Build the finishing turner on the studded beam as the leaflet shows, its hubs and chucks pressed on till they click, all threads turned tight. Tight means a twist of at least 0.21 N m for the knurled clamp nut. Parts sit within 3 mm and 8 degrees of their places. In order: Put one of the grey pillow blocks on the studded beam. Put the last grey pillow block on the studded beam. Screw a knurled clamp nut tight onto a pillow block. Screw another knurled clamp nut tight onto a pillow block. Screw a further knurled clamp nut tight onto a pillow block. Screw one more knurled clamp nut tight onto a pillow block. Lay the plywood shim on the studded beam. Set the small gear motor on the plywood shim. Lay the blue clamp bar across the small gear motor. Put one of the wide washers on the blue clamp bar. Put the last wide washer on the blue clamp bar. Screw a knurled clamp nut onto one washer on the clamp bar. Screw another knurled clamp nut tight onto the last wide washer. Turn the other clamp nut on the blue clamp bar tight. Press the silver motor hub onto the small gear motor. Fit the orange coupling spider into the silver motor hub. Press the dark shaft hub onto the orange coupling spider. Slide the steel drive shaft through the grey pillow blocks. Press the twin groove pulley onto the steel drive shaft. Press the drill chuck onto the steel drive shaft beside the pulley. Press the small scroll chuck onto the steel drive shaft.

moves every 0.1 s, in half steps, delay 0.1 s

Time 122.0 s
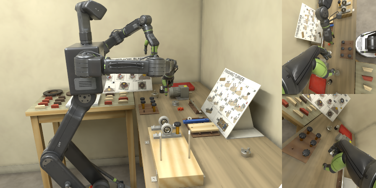C517 R533615623500600501494499600029t515517624i515577625m507544574r490540566l478539560e512557528 L509560662477594525437466570040t515481624i523425626m506426625r490459566l479461560e453535710

B475500500
B463500500
B460499501
B467499501
B483500500
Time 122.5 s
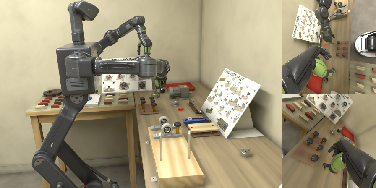C517 R518615623500600501494499600029t515517624i515577625m507544574r490540566l478539560e499556527 L495560661478594525437466570040t515481624i523425626m506426625r490459566l479461560e438535710

hold
hold
hold
hold
hold
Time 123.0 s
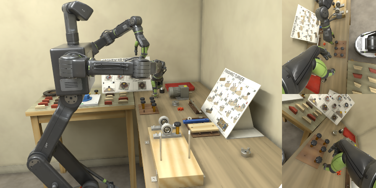C517 R516616622499600501495499600029t515517624i515577625m507544574r490540566l478539560e494557527 L494561661477594525438466570040t515481624i523425626m506426625r490459566l479461560e436535709

hold
hold
hold
hold
hold
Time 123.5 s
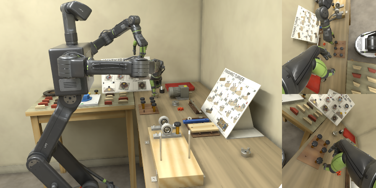C517 R514616622500600501494499600029t515517624i515577625m507544574r490540566l478539560e494557527 L491561661477594525437466570040t515481624i523425626m506426625r490459566l479461560e435535709

R495500497
R494510495
R494522495 L495496497
R499534496
R499540496
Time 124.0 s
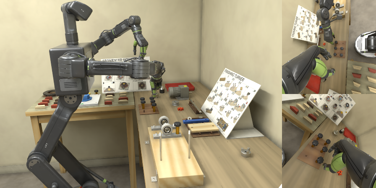C517 R514619622500600501494499600029t515517624i515577625m507544574r490540566l478539560e494560527 L491560661477594525437466570040t515481624i523425626m506426625r490459566l479461560e435535709

R497532497
R497516499
R497506499
hold
hold
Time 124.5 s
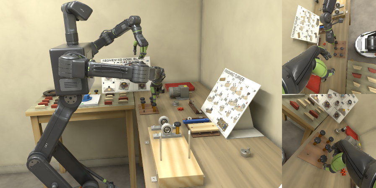C517 R514626622500600501494499600029t515517624i515577625m507544574r490540566l478539560e494563527 L491560661477594525437466570040t515481624i523425626m506426625r490459566l479461560e435535709

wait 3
R499496496
hold
R499498496
hold
hold
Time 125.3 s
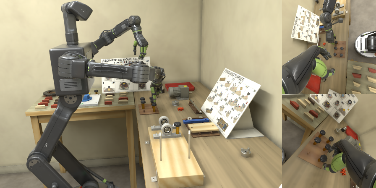C517 R514626622500600501494499600029t515517624i515577625m507544574r490540566l478539560e494563527 L491560661477594525437466570040t515481624i523425626m506426625r490459566l479461560e435535709

R497502499
R496508499
R496516499
R496520499
R495522497
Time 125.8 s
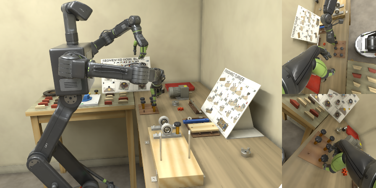C517 R514629622500600501494499600029t515517624i515577625m507544574r490540566l478539560e493564527 L491560661477594525437466570040t515481624i523425626m506426625r490459566l479461560e435535709

R495520497
R497514499e498506507
R497508499e500500506
hold
hold
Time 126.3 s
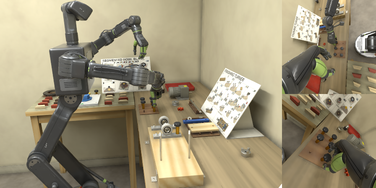C517 R514633622500600501495499600029t515517624i515577625m507544574r490540566l478539560e493567528 L491561661477594525437466570040t515481624i523425626m506426625r490459566l479461560e435535709

hold
Rt500506500i500494500
Rt500512500i500488500
Ri501488500
Rt500510500i501489500
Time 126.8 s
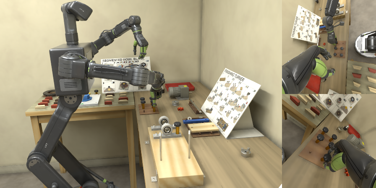C517 R514633622500600501494499600016t515525624i515569626m507544574r490540566l478539560e493567528 L491560661477594525437466570040t515481624i523425626m506426625r490459566l479461560e435535709

Rt500500499i501497499
Rt500504499i501493498m500500499r500500499l501501498
Rt501509498i501490497m500500497r500500497
R497492499t501510498i501492498l501501497
R497482499t501512498i501490498m500500497r500500497
